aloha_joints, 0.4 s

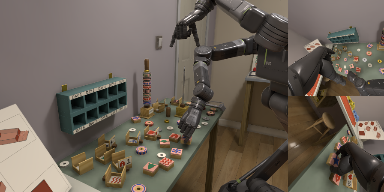R joints 83 5 -114 75 46 -36 36, 535 87 42, 26 -16 -95, 52 85 0, 24, tips 15 18 124, 16 72 125, 7 44 68, -10 40 61, -21 40 55. L joints 102 13 -64 81 61 -103 59, 541 22 450, 0 0 -100, -100 0 0, 72, tips 15 12 123, 15 -105 124, 6 -43 74, -10 -40 66, -21 -39 59. Torso joints 309. Base. Camera 855 898 499, -15 -95 -29, -99 16 -1
[1.783, 0.229, -1.116, 1.416, 1.059, -1.805, 1.022, 0.75, 0.015, 0.012, 0.123, 0.015, -0.105, 0.124, 0.006, -0.043, 0.074, -0.010, -0.040, 0.066, -0.021, -0.039, 0.059, 1.443, 0.081, -1.997, 1.308, 0.809, -0.631, 0.627, 0.26, 0.015, 0.018, 0.124, 0.016, 0.072, 0.125, 0.007, 0.044, 0.068, -0.010, 0.040, 0.061, -0.021, 0.040, 0.055, 0.309, 0.000, 0.000, 0.000]

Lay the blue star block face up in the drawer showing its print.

[1.783, 0.229, -1.116, 1.416, 1.059, -1.805, 1.022, 0.75, 0.015, 0.012, 0.123, 0.016, -0.106, 0.124, 0.006, -0.043, 0.074, -0.010, -0.040, 0.066, -0.021, -0.039, 0.059, 1.608, 0.288, -1.980, 1.574, 0.875, -0.715, 0.648, 0.10, 0.016, 0.034, 0.122, 0.017, 0.057, 0.122, 0.007, 0.044, 0.064, -0.010, 0.041, 0.057, -0.021, 0.040, 0.053, 0.308, 0.000, 0.000, 0.000]
